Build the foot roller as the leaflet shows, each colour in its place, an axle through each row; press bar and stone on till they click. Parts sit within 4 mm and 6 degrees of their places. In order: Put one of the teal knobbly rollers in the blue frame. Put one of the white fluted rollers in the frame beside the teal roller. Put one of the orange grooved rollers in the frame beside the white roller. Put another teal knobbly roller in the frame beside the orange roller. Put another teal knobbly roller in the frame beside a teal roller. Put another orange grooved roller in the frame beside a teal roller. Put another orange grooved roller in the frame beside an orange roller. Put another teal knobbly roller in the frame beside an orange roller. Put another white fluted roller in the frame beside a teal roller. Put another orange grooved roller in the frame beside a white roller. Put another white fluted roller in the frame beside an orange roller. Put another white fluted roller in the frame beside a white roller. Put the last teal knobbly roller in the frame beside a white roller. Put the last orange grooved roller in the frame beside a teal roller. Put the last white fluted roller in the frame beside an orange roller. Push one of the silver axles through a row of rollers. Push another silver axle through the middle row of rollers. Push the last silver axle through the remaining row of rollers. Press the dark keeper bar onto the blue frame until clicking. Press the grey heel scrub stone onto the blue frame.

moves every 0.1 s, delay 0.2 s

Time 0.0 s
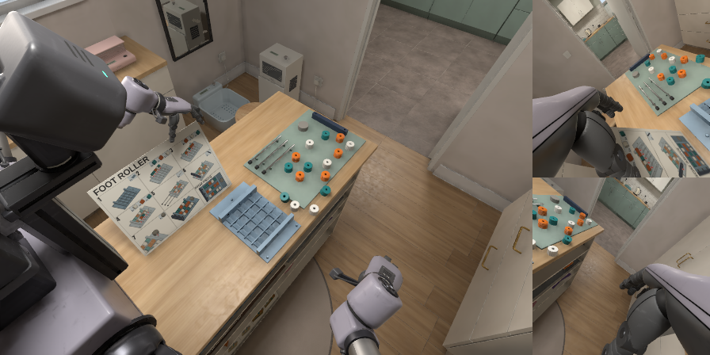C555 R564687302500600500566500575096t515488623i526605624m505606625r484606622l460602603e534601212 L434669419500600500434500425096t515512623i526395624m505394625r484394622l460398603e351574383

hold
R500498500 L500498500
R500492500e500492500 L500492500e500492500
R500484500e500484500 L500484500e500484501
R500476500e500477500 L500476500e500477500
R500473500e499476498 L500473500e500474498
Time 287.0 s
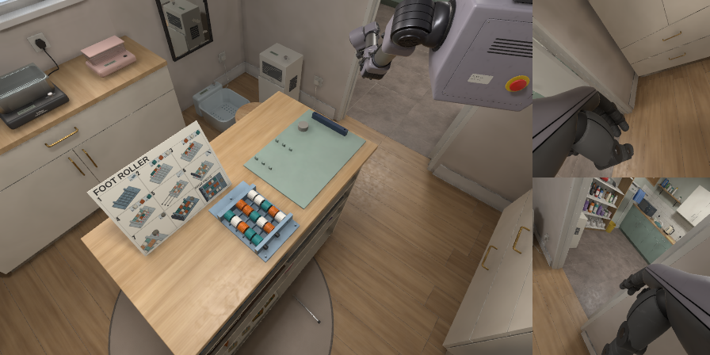C555 R774660525500600500523500597096t515488623i526605624m505606625r484606622l460602603e791573431 L636729576500600500400500508019t514470624i522436626m505436625r489460566l473463559e607667503

hold
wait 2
B499498505
B497493514
B496487526
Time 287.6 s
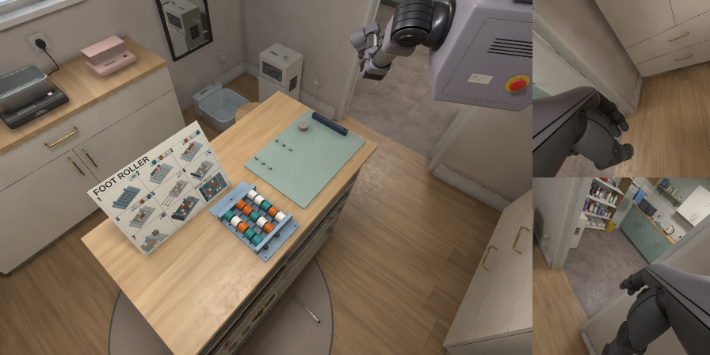C555 R774660525500600500523500597096t515488623i526605624m505606625r484606622l460602603e791573432 L636729576500600500400500507019t514470624i522436626m505436625r489460566l473463559e607667503

B494482536
B493477546
B492473554
B491469561
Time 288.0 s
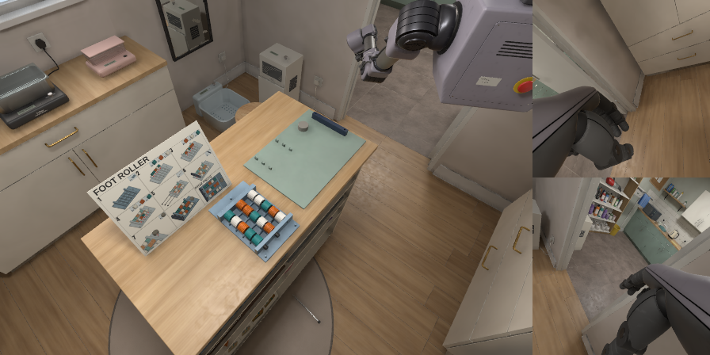C555 R771660532500600500515500599096t515488623i526605624m505606625r484606622l460602603e797573442 L629729572500600500400500499019t514470624i522436626m505436625r489460566l473463559e607667495

B490465569
B489461576
B489460578
B489458582
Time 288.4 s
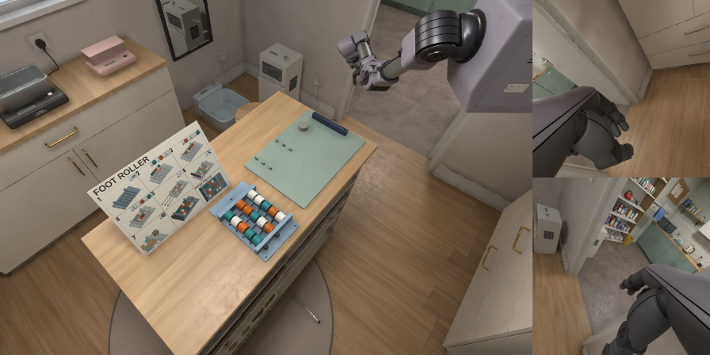C555 R763660545500600500496500600096t515488623i526605624m505606625r484606622l460602603e804572463 L616729558500600500402500481019t514470624i522436626m505436625r489460566l473463559e608668478

B489457585
B489457584
B489457585
B489459581
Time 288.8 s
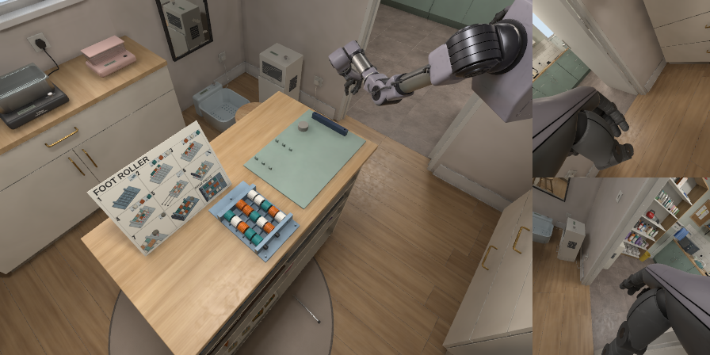C555 R748660560500600500473500596096t515488623i526605624m505606625r484606622l460602603e808572490 L602729538500600500409500458019t514470624i522436626m505436625r489460566l473463559e614667458

B489462575
B490464572
B491467565
B492471558
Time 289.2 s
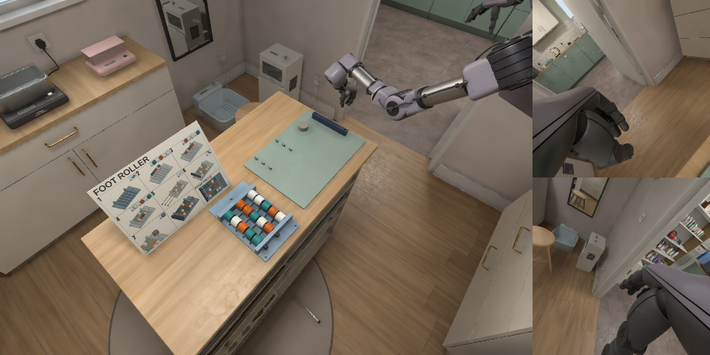C555 R732660571500600500452500588096t515488623i526605624m505606625r484606622l460602603e806572515 L594729517500600500421500439019t514470624i522436626m505436625r489460566l473463559e623668441

B493476548
B494481539
B495486529
B497491518
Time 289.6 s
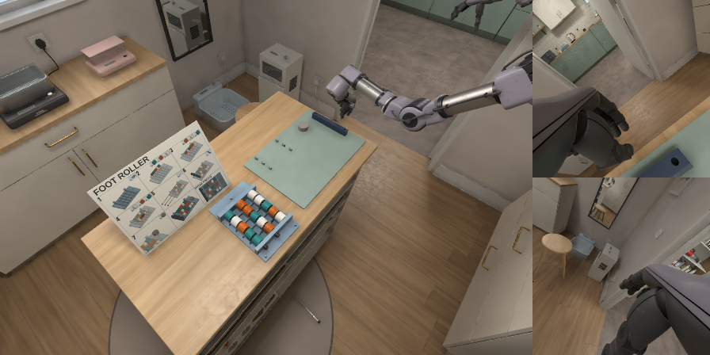C555 R718660576500600500438500579096t515488623i526605624m505606625r484606622l460602603e801572532 L591729501500600500432500427019t514470624i522436626m505436625r489460566l473463559e631668432

hold
hold
hold
hold
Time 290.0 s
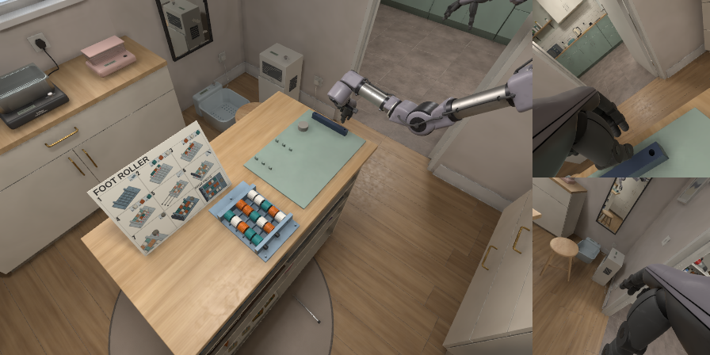C555 R715660577500600500435500576096t515488623i526605624m505606625r484606622l460602603e800573535 L591729496500600500435500424019t514470624i522436626m505436625r489460566l473463559e633667430

hold
L499492496499498499500
L499486491497495499500
L497493480492490497500
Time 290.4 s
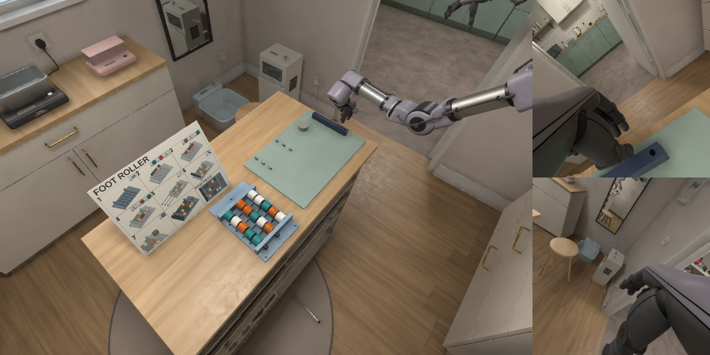C555 R715660577500600500435500576096t515488623i526605624m505606625r484606622l460602603e800573535 L591729496500600500435500424019t514470624i522436626m505436625r489460566l473463559e633668429

L496506470489485495500
L495511460486480494500
L496509456484478494500
L496505456484477494500
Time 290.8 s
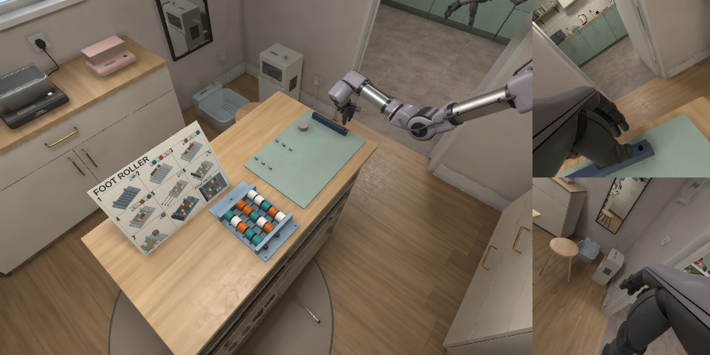C555 R715660577500600500435500576096t515488623i526605624m505606625r484606622l460602603e800573535 L590728486506599489448493415019t514470624i522436626m505436625r489460566l473463559e634672421

L496503455484477494500
L497502455484476495500
L499501457484476496500
L499501457484476497500
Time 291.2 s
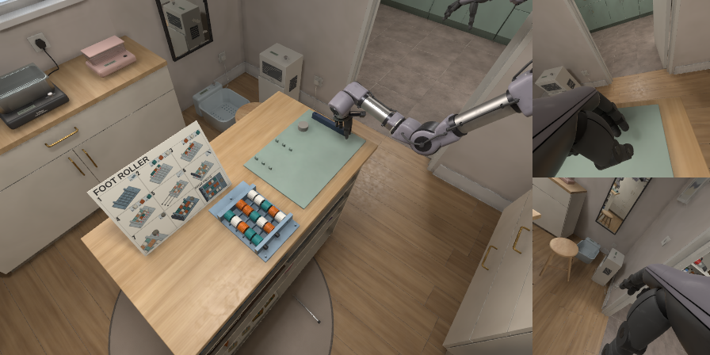C555 R715660577500600500435500576096t515488623i526605624m505606625r484606622l460602603e800573535 L589729467521593471477476406019t514470624i522436626m505436625r489460566l473463559e634676409

L499501458484476497500
L499501458485475498500
L499501458485474499500
L500502458485475499500
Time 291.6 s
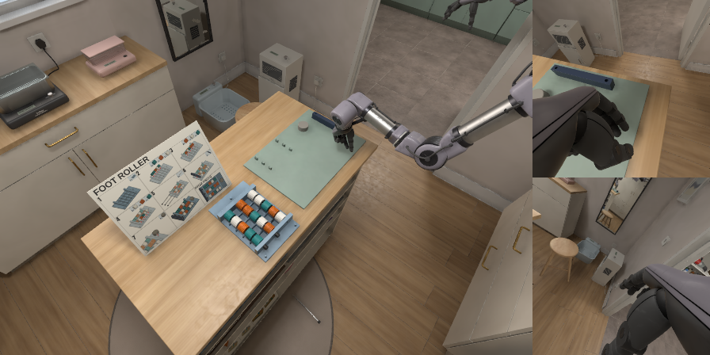C555 R715660577500600500435500576096t515488623i526605624m505606625r484606622l460602603e800573535 L590729449538584461509455411019t514470624i522436626m505436625r489460566l473463559e635677395

L500501460485475500500
L500501461485475501500
L500501461486474502500
L500501463487474503500
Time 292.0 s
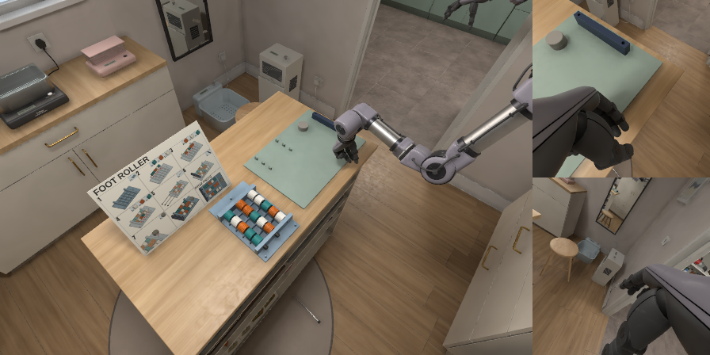C555 R715660577500600500435500576096t515488623i526605624m505606625r484606622l460602603e800573535 L590729430554575461541437435019t514470624i522436626m505436625r489460566l473463559e636677381

L500500462486474504500
L500500464487475505500
L500500465487475506500
L500500465487475507500
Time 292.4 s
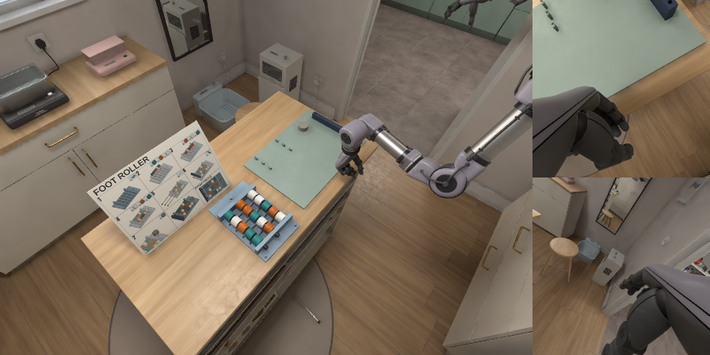C555 R715660577500600500435500576096t515488623i526605624m505606625r484606622l460602603e800573535 L591730416562572468561430463019t514470624i522436626m505436625r489460566l473463559e636673367

L500500467488475508500
L500499467489474509500
L500499468489475510500
L499499469489475511500
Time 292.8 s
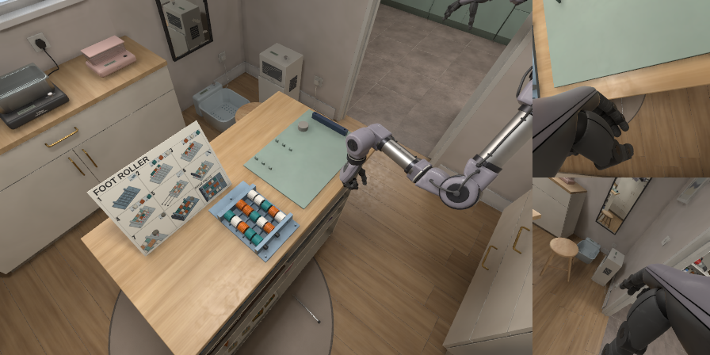C555 R715660577500600500435500576096t515488623i526605624m505606625r484606622l460602603e800573535 L591730403564574479575434500019t514470624i522436626m505436625r489460566l473463559e637668354

L499500471490475512500
L499498472491475513500
L500497473491476514500
L500493474492477515500
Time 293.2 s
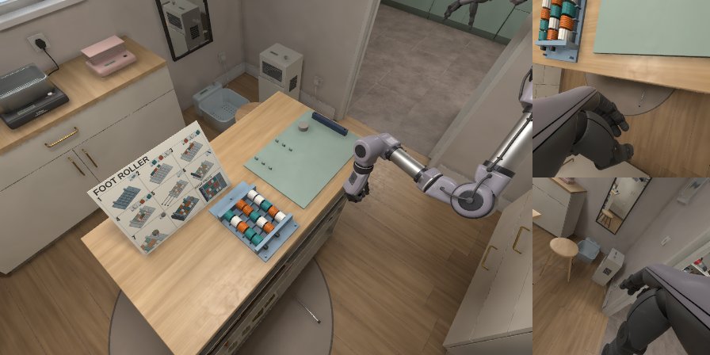C555 R715660577500600500435500576096t515488623i526605624m505606625r484606622l460602603e800573535 L590729391557581490578450537019t514470624i522436626m505436625r489460566l473463559e639662344

L501489476493477516500
L500485477493477517500
L501484480494478517500
L501483482496479517500
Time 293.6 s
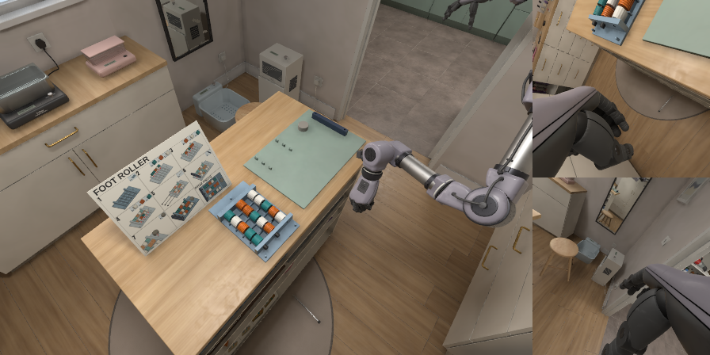C555 R715660577500600500435500576096t515488623i526605624m505606625r484606622l460602603e800573535 L590726380540592497569472567019t514470624i522436626m505436625r489460566l473463559e639654335

L501484484497482517500
L502485487498484515500
L503487490499486513500
L502488492499488512500
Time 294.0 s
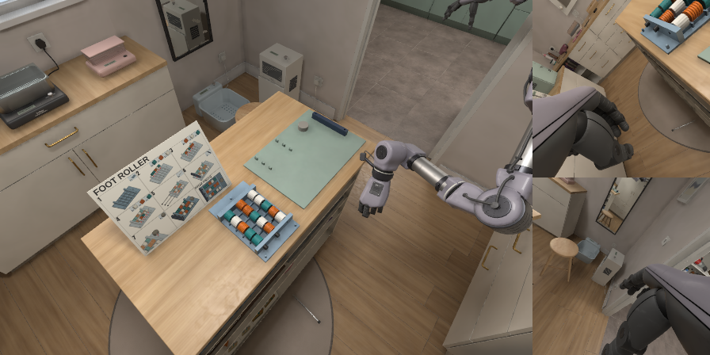C555 R714660577500600500435500576096t515488623i526605624m505606625r484606622l460602603e800573535 L589720373517599499552492585019t514470624i522436626m505436625r489460566l473463559e637644328

L503490494500490510500
L502494497500494506500
hold
hold
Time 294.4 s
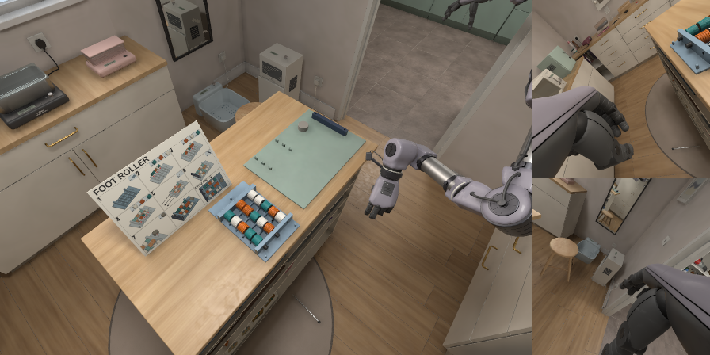C555 R715660577500600500435500576096t515488623i526605624m505606625r484606622l460602603e800573535 L590715370501600500538499592019t514470624i522436626m505436625r489460566l473463559e635638326

hold
B500501501
B499509511
B496523528
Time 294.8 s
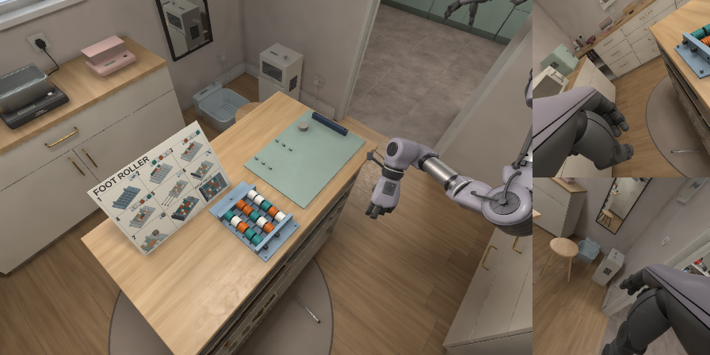C555 R715660577500600500435500576096t515488623i526605624m505606625r484606622l460602603e800573535 L590715370500600500538500593019t514470624i522436626m505436625r489460566l473463559e635638326

B493535544
B492540550
B493536545
B496524530
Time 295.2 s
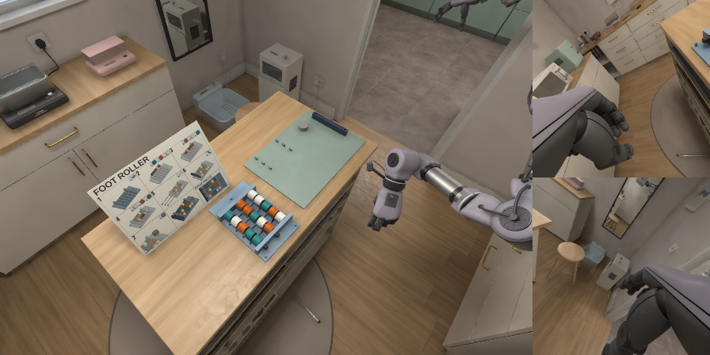C555 R694660568500600500429500570096t515488623i526605624m505606625r484606622l460602603e780573533 L588715351500600500529500596019t514470624i522436626m505436625r489460566l473463559e638638308

hold
hold
hold
hold
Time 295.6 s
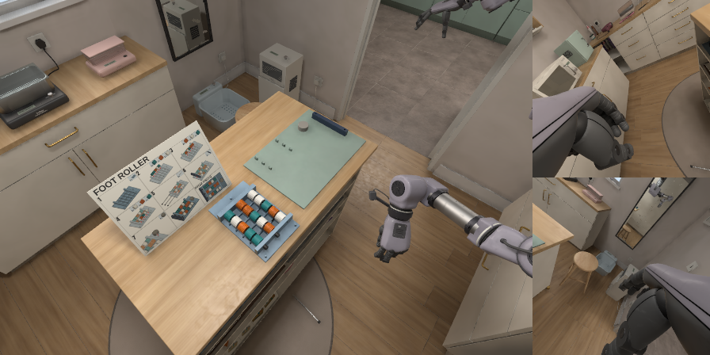C555 R678660559500600500424500565096t515488623i526605624m505606625r484606622l460602603e770573532 L588715335500600500522500597019t514470624i522436626m505436625r489460566l473463559e640638298

hold
hold
L492509499500506500500
L484519498500512500500
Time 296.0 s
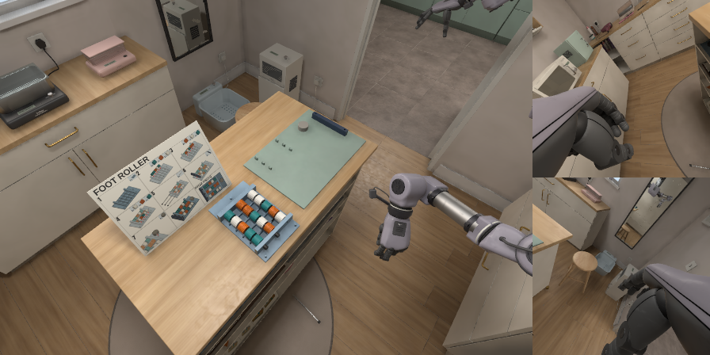C555 R679660560500600500424500565096t515488623i526605624m505606625r484606622l460602603e771573532 L589715336500600500523500597019t514470624i522436626m505436625r489460566l473463559e640638299

L478527497500516500500
L475529496500518500500
L472532495499521500500
L472532496499521501500
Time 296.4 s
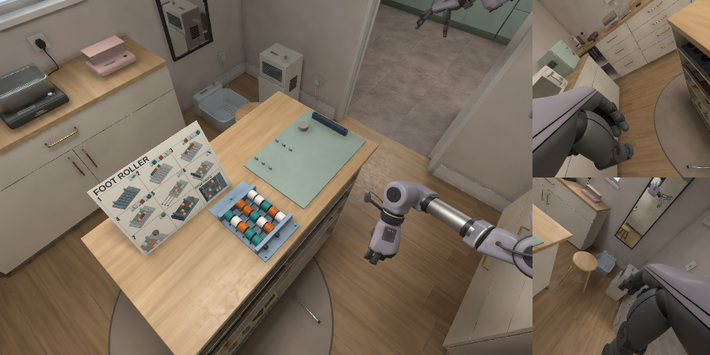C555 R679660560500600500424500565096t515488623i526605624m505606625r484606622l460602603e770573532 L580725334501600500542499591019t514470624i522436626m505436625r489460566l473463559e648650304

L474529496500519501500
L477527496500517501500
L480524497500515501500
L484519498500512501500
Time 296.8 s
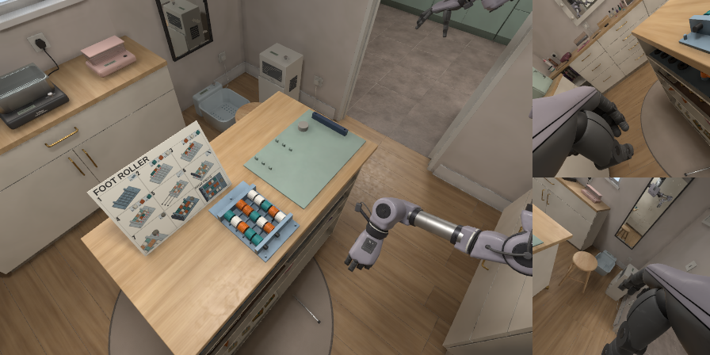C555 R679660560500600500424500565096t515488623i526605624m505606625r484606622l460602603e770573532 L570737332502600499565500576019t514470624i522436626m505436625r489460566l473463559e650658311

L490511498500508501500
hold
hold
hold
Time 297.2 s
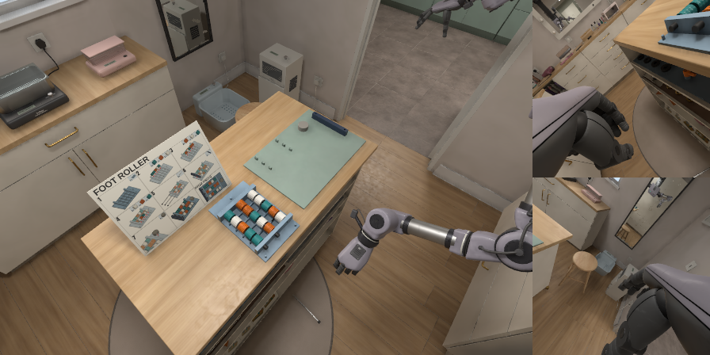C555 R679660560500600500424500565096t515488623i526605624m505606625r484606622l460602603e770573532 L565742332501600499573500568019t514470624i522436626m505436625r489460566l473463559e650661313

hold
R500502500 L500502500
R500505500e500505500 L500505500e499505500
R500508500e500509500 L499508500e499508500
R500511500e501512500 L500511500e499511499
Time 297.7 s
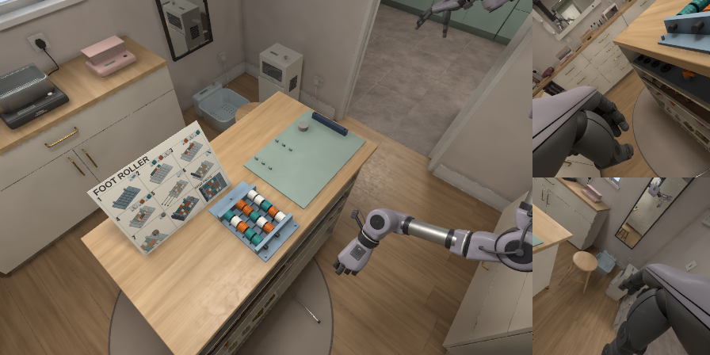C555 R679661560500600500424500565096t515488623i526605624m505606625r484606622l460602603e770573532 L565744332501600499573500568019t514470624i522436626m505436625r489460566l473463559e650662313

R500514500e500515500 L500514500e499515500
R500519500e500519500 L500519500e499519500
R500521500e500521500 L500521500e499521500
R500524500e499522501 L500524500e500523501
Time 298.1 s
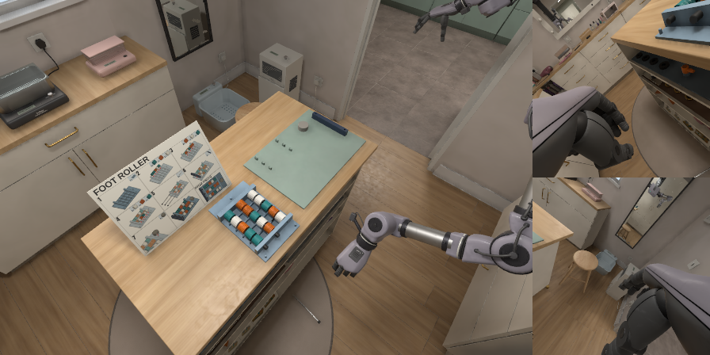C555 R679668560500600500424500565096t515488623i526605624m505606625r484606622l460602603e770580532 L565750332501600499573500568019t514470624i522436626m505436625r489460566l473463559e650668313

R500527500e498523501 L500527500e501526504
R500527500e498523501 L500527500e501526504
R500522500e499522500 L500523501e500522501
R500522500e500522500 L501522500e500522500
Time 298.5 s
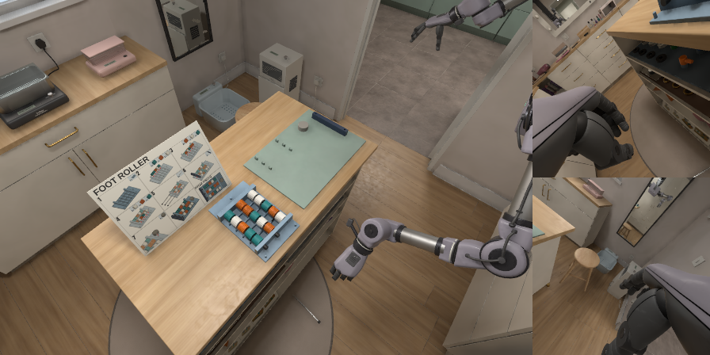C555 R679678560500600500424500565096t515488623i526605624m505606625r484606622l460602603e770589532 L565761332501600499573500568019t514470624i522436626m505436625r489460566l473463559e650678315

R500522500e500522500 L500521500e500521500
R500521500e500521500 L500521500e499521499
R500520500e500521500 L500520500e499520499
R500522500e500521500 L500522499e500522500
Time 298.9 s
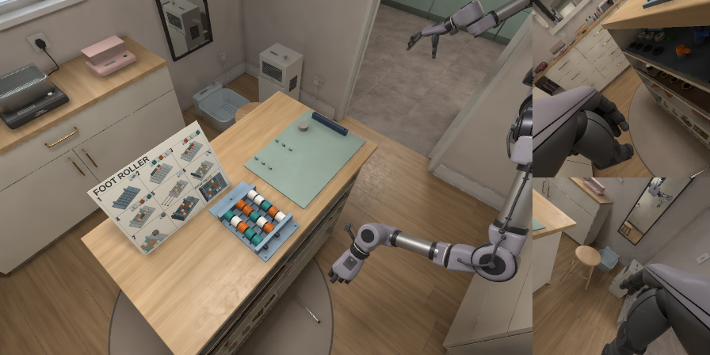C555 R679686560500600500424500565096t515488623i526605624m505606625r484606622l460602603e770598532 L565769332501600499573500568019t514470624i522436626m505436625r489460566l473463559e651687315

R500521500e500521500 L500522500e500521500
R500522500e500521500 L500522500e500522500
R500521500e500521500 L500521500e500521500
R500521500e500520500 L500520500e500520500
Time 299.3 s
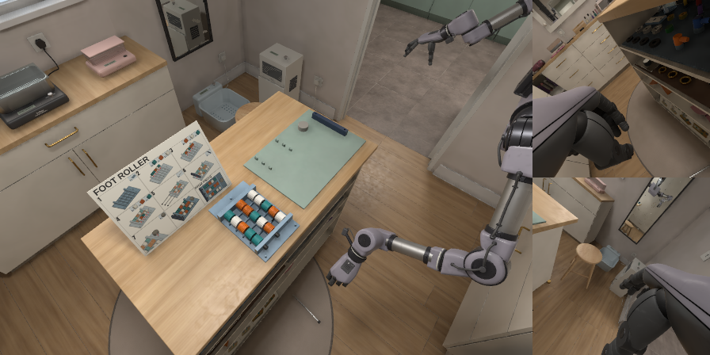C555 R679695560500600500424500565096t515488623i526605624m505606625r484606622l460602603e770607532 L565778332501600499573500568019t514470624i522436626m505436625r489460566l473463559e651696315

R500520500e500520500 L500520500e500520500
R500521500e500521500 L500521500e500521500
R500520500e500521500 L500521500e500521499
R500520500e500521500 L500520500e499521499
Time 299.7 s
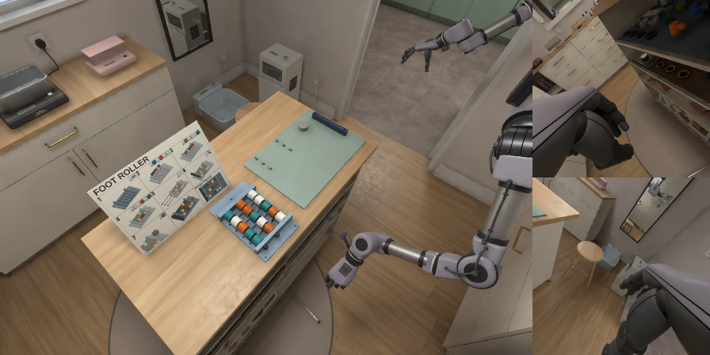C555 R679704560500600500424500565096t515488623i526605624m505606625r484606622l460602603e770615532 L565786332501600499573500568019t514470624i522436626m505436625r489460566l473463559e651705315

R500520500e500521500 L500520500e499520499
R500521499e500521500 L500521500e500521499
R500521500e500521500 L500521500e500521499
R500521500e500521500 L500521500e500521499
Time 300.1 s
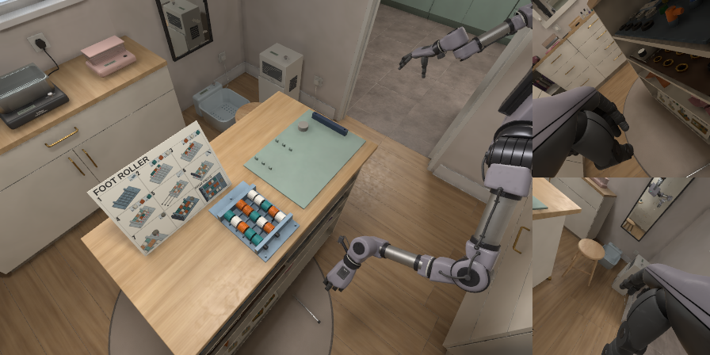C555 R679712560500600500424500565096t515488623i526605624m505606625r484606622l460602603e770624532 L565795332501600499573500568019t514470624i522436626m505436625r489460566l473463559e650713315

R500522500e499522500 L500522500e500522500
R500522500e500521500 L500522500e500522500
R500521500e500521500 L500521500e500521499
R500521500e500521500 L500521500e500521500
